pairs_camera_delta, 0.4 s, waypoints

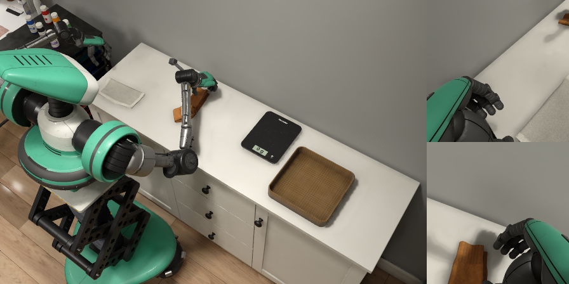R -50 -223 1941, -7 48 87, 75 -56 36, 48, tips 15 15 124, 21 79 125, 4 79 125, -12 79 122, -28 81 109. L -480 -356 1983, 14 69 71, -79 51 -34, 40, tips 15 -19 124, 21 -74 125, 4 -74 125, -13 -75 122, -28 -77 109. Base. Camera 2328, -5 -58 -82

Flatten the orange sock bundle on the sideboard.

R: position x=-8 y=-12 z=+33 rotation rx=-6.5 ry=-5.3 rz=-18.6 grip=+1 thumb thumb_x=+0 thumb_y=+0 thumb_z=+0 middle middle_x=+0 middle_y=-1 middle_z=+0 ring ring_x=+0 ring_y=+0 ring_z=+0 little little_x=+0 little_y=+0 little_z=-1 | L: position x=+0 y=+0 z=+0 grip=+1 thumb thumb_x=+0 thumb_y=+0 thumb_z=+0 index index_x=+0 index_y=-1 index_z=+1 middle middle_x=+0 middle_y=+0 middle_z=+0 ring ring_x=+0 ring_y=+0 ring_z=+0 little little_x=+0 little_y=+0 little_z=+0 | base forward=+0 left=+0 turn_left=+0.0
